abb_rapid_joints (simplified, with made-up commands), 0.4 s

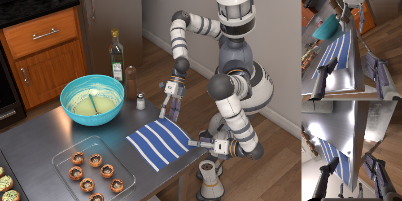R joints 126 -11 76 96 -100 -33 -20, 294 277 3, 19 67 -71, -53 -54 -65, 72. L joints 159 40 -92 129 66 -101 -45, 165 413 0, 82 -40 -40, -57 -57 -60, 78. Torso joints 431. Camera 260 1241 961, 8 -74 -67, -99 -11 0
T_ROB_R: MoveAbsJ [125.8,-11.3,76.3,95.9,-99.9,-33.5,-20.3], v10, fine, tool0;
T_ROB_R: g_MoveTo 71.9;
T_ROB_L: MoveAbsJ [158.7,40.2,-92.0,129.5,66.1,-101.1,-45.3], v10, fine, tool0;
T_ROB_L: g_MoveTo 78.5;
Set_torso [430.8];

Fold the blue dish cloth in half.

T_ROB_R: MoveAbsJ [124.9,-12.3,74.8,95.9,-102.9,-32.6,-17.6], v40, fine, tool0;
T_ROB_L: MoveAbsJ [158.7,42.7,-91.1,128.6,66.5,-99.8,-46.5], v40, fine, tool0;
